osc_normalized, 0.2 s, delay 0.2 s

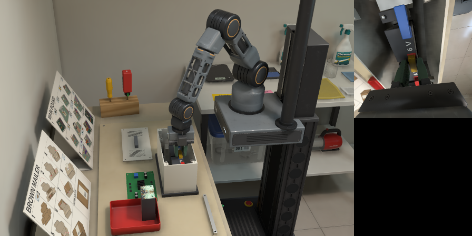R 384 237 942, 0 1 -100, -100 -1 0, 21. Base. Camera 595 1575 1920, -12 -84 -52, -99 13 2

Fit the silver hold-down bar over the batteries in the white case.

[-0.037, 0.087, 0.111, 0.002, -0.003, 0.000, 0.41, 0.000, 0.000, 0.000]
